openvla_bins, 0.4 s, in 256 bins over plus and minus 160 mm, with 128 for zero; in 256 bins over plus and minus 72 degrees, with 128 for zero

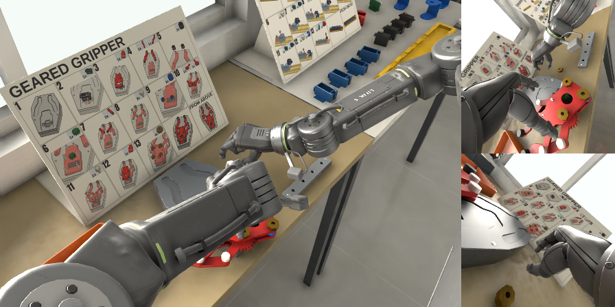R 3 13 894, -45 49 75, -86 -47 -20, 16, tips 12 20 105, 12 59 106, 5 36 62, -8 33 56, -18 33 50. L 7 95 713, -6 66 74, 19 74 -65, 81, tips 13 9 103, 20 -87 105, 5 -88 106, -8 -33 55, -18 -33 50. Base. Camera 701, 1 -69 -72

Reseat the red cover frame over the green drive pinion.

128 128 128 128 128 128 49 128 128 128 128 128 128 128 128 128 128 128 128 128 128 128 128 135 135 128 128 128 232 128 123 128 128 133 128 128 132 127 128 128 128 128 128 128 128 128 128
